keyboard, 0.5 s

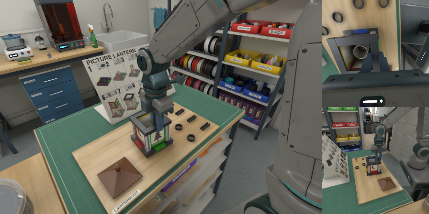R -20 367 422, 1 100 0, 59 -1 -81, 18. Camera 492, -1 57 82, 100 2 0

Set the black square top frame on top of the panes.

> z12
